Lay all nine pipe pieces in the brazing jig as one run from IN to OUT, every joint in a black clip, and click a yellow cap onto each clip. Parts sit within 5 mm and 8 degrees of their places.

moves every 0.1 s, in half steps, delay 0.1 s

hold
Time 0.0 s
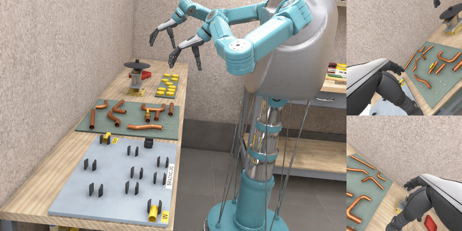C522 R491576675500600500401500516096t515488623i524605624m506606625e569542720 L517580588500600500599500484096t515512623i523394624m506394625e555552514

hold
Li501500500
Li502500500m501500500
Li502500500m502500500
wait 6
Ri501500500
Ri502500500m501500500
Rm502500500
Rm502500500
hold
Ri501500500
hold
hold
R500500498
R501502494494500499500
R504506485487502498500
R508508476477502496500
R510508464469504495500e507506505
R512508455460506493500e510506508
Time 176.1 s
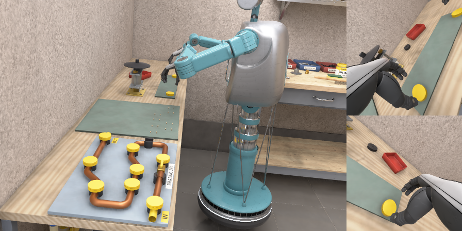C522 R516637826500600500404500527062t516508624i523586626m506585625e612596824 L507637723500600500587500451061t516491625i524415626m506415625e521594638

R500522500 L499522498
R498546501502502499500 L499546498
R498560501 L499560498
R498560501t499504500i500499499m500497500 L500560500t500498500i500502500m500503501
R500552500t499506500i500497499m500495500 L500552500t500496500i500504500m500505501
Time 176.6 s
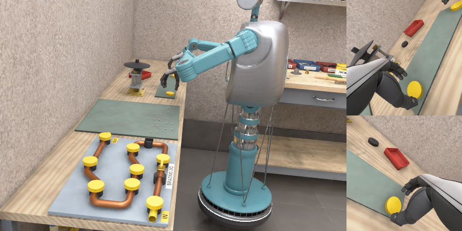C522 R516648826500600501404500528061t515509624i523585626m506585625e612600822 L507648723500600500587500451061t516491625i524415626m506415625e523598637

R500540500i500496499 L500540500i500504500m500505500
R500522500t500505500i500495500m500495500 L500522500t499496500i500505500m500505500
Rt500504500i500494500m500495500 Lt499496500i500505500m500506500
Rt500504500m500495500 Lt500496500i500505500m500505500
Rt500503500i500496500m500495500 Lt500496500i500505500m500506500
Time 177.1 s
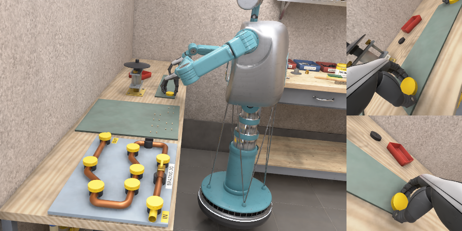C522 R516653826500600501404500528046t515516624i523578625m506577625e612602821 L507653723500600500587500451047t515485625i524423626m506424626e525601637

Rt500499500i500496500m500499500 Lt500496500i500506500m500506500
Rm500501500 Lt500501500i500506500m500501500
Rt500501500i500501500m500499500 Lt501491498i499504499m500504498
Rt501512499i500498500m500495499 Lt501479496i499507498m500508497
Rt502522496i499493499m500490497 Lt502471493i498511497m500512496
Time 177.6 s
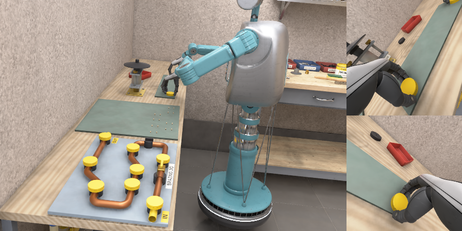C522 R516653826500600501404500528044t515516624i524576625m506575625e612602821 L507653723500600500587500451042t515484624i524426625m506427625e525601637

R501486502t502527494i499488498m500487496 L500488500
R500460500t502524494i499487498 L500466500t502473493i498514497m499513496e488480498
R501430497500496500500t501525494i499486497m499486496 L498442501t502473494
R501412493498492501500 L497424503501500502500
R506422476496474501500i498487498 L490428517505496507500
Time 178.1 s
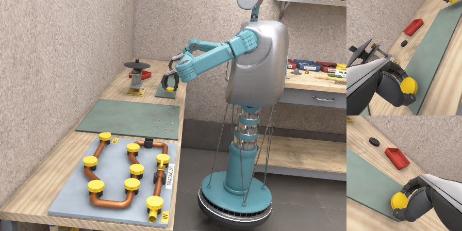C522 R516641825500600500403500525041t515519624i524575625m506574625e612597823 L506643723500600500587501451041t515482624i524426625m505427625e522596637

R513450452493448505500 L477448535512490514500
R518478432493426509500 L471474546516486517500
R521496423492414512500 L472490543515486516500
R521504418493408514500 L480498530511490511500
R520508416493406516500
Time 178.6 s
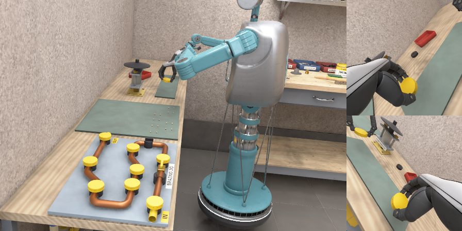C522 R520634811495600494405493470041t515519624i523575625m506574625e616594826 L500635733488599510590515460041t515482624i524426625m505427625e521596644

R518508426496416517500 L499502503
R513506441497436514500 Le496494500
R509504464497460508500
R504502483497482503500
hold
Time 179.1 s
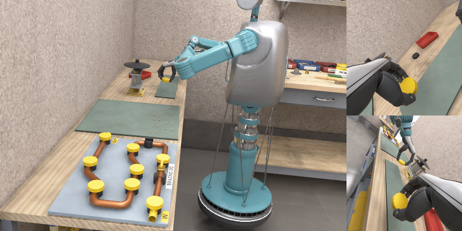C522 R524635795489598486439482423041t515519624i523575625m506574625e612598823 L499635734486598511591517461041t515482624i524426625m505427625e521596645

R500500500500500500500
R500500500
hold
B500504502
Lt501473493 B499510505
B499516508
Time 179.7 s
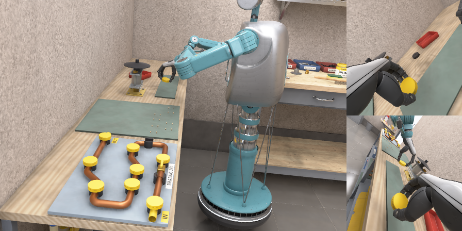C522 R523635793489598486439482423041t515519624i523575625m506574625e611598821 L499635731486598511591517462041t515482624i524426625m505427625e521596643

B499522511
B498529514
B497535517
B497541520
B496546523
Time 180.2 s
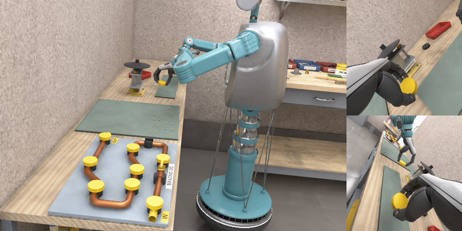C522 R513635770490598485444482419041t515519624i523575625m506574625e599598804 L492635707486598510593517467041t515482624i524426625m505427625e520596620

B496551525
B495555527
B495559529
B494562531
B494565533
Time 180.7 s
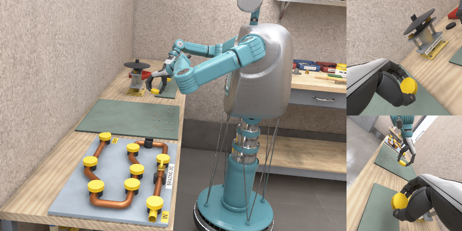C522 R498635728492598484453482414041t515519624i523575625m505574625e580598770 L484635663485598508596517477041t515482624i524426625m505427625e521596579

B494568534
B494570535
B493571535
B493571535
Ri499487497m501487497 B493571535
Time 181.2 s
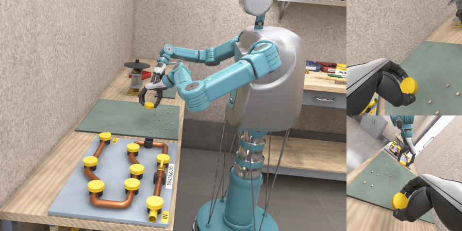C522 R486635673494598483465482408041t515519624i523575625m506574625e561598726 L481635606484598506598517490041t515482624i524426625m505427625e529596529

B493570535
B494569535
B494567533
B494564532
B494561531
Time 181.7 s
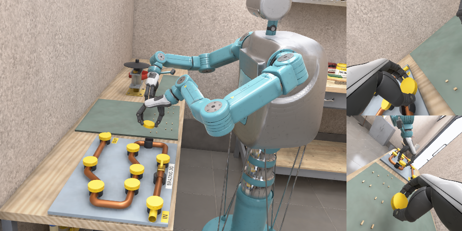C522 R481635618496598483477482404041t515518624i524574625m507574625e549598680 L485635552483598504599517503041t515482624i524426625m505427625e543596481

B495557529
B496553526
B496549524
B497544522
B497538519
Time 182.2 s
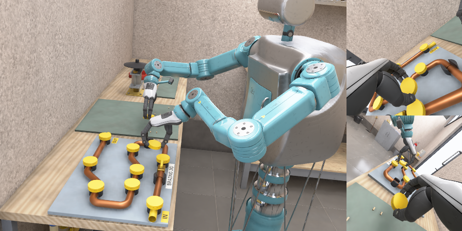C522 R483635576498598483487482402041t515518624i524574625m507574625e544598645 L494635510483598503598517513041t515482624i524426625m505427625e558596446

B497533516
B498527513
B499520510
B499513507
B500507504
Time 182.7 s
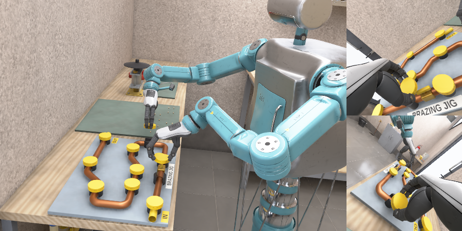C522 R485635556498598483491482402041t515518624i524574625m507574625e543598629 L499635491482598502597517518041t515482624i524426625m505427625e566596430

hold
hold
hold
hold
hold
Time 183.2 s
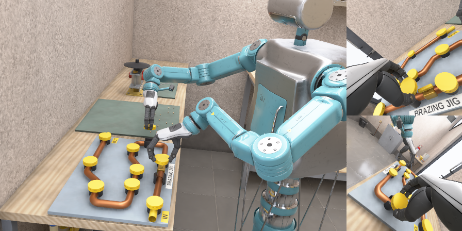C522 R485635556498598482491482402041t515518624i524574625m507574625e543598628 L499635491482598502597517518041t515482624i524426625m505427625e566596430

hold
hold
R501518484500498500500 L504520482
R500538469498498500500 L507540469500498502500
R500550469498498500500 L505550468
R500546482 L502546480
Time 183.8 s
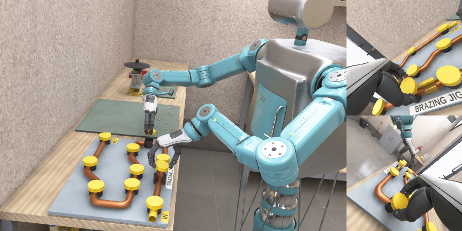C522 R485640552499598482492482402041t515518624i524574625m507574625e543600625 L500641487482598501597518519041t515482624i524426625m505427625e569598427

R499528485 L494530491
R499510484504498501500 L486510497500500498500
R499502484521500498500t503526493i498487497 L485502501500500482500
R499504487533500497500 L487504501497500467500
R500506492527500497500 L492506500497500473500e472478519
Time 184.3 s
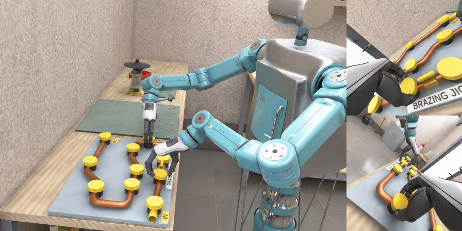C522 R485646549500600491493491401041t515518624i524574625m507574625e541602621 L498646485490600501598509519041t514483624i524427625m505427625e570599428

R500508500 L500508500
hold
hold
R500506502
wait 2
R500502502t501514498i499494499m500494498 L502502498t501486498i499507499m501506499
R500498502t499500500i500499500m500499500 L502500498t500499500i500501500m500501500
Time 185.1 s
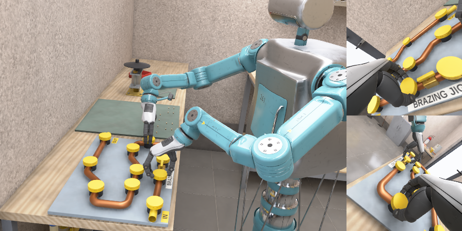C522 R485646548500600499493499400041t515518624i524574625m507574625e538600618 L498646485498600500598502519041t514483624i524426625m506427625e566596430

Rt500499500i500501500m500501500 L502500500500500498500t500501500i500499500m500499500
Rt500499500i500501500m500501500 Lt500501500i500499500m499499500
Rt500499500i500502500m500502500 Lt500502500i500498500m500498500
R500496500t500498500i500502500m500502500 L500496500t500503500i500498500m500498500
R500480498t500492500i500509500m500509500 L496478499t500507500i500492500m500491500
R500462490i500509500m500509500 L488460498t501507500i500490500m501490500
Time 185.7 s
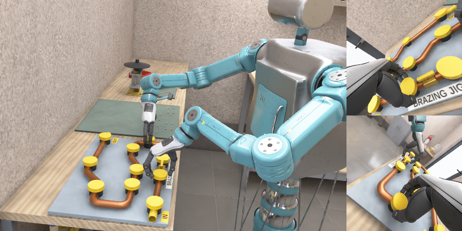C522 R485645549500600499493499400048t515515624i524578625m507577626e538600619 L498646485499600501598501519049t514486624i524423626m505423626e566596429

R496468460i500506500 L460466494t501505500i500493500m501493500
R493488435502500500500t500498500 L437488489498500498500t501502500
R495514448 L449514489
R497530477 L478532497
R501538496 L496536501
